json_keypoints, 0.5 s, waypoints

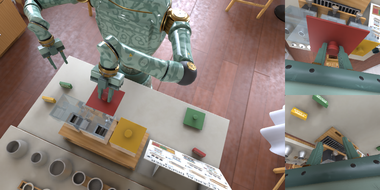R 395 -244 262, 22 35 -91, -86 52 -1, 50. L 532 105 442, 41 1 -91, -1 100 1, 28. Base. Camera 793 318 1153, -42 -10 -90, -38 92 7
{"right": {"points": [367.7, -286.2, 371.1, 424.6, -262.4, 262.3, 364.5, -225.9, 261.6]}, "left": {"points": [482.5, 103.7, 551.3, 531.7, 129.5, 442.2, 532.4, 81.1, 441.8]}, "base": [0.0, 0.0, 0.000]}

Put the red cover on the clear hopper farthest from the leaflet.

{"right": {"points": [367.4, -286.4, 371.3, 424.3, -262.3, 262.6, 364.1, -226.0, 261.9]}, "left": {"points": [555.4, -21.5, 609.7, 605.7, -10.5, 500.8, 606.0, -30.5, 500.8]}, "base": [0.0, -0.2, 0.000]}
